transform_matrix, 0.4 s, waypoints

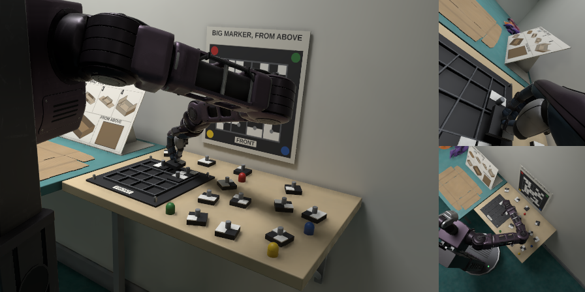R 500 -118 57, 15 7 -99, 60 79 15, 5, tips 13 30 105, 20 47 105, 5 49 106, -8 35 50, -18 34 45. Base. Camera -483 -465 404, 94 21 -28, 23 -97 6
matrix: -0.786 0.600 0.148 0.500 0.613 0.787 0.070 -0.118 -0.075 0.146 -0.986 0.057; gripper: 0.005; thumb: 0.013 0.030 0.105; index: 0.020 0.047 0.105; middle: 0.005 0.049 0.106; ring: -0.008 0.035 0.050; little: -0.018 0.034 0.045
base: 0.000 0.000 0.000

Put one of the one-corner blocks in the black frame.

matrix: -0.795 0.582 0.174 0.493 0.598 0.799 0.059 -0.120 -0.104 0.151 -0.983 0.043; gripper: 0.000; thumb: 0.013 0.037 0.103; index: 0.019 0.045 0.104; middle: 0.005 0.044 0.104; little: -0.018 0.034 0.046
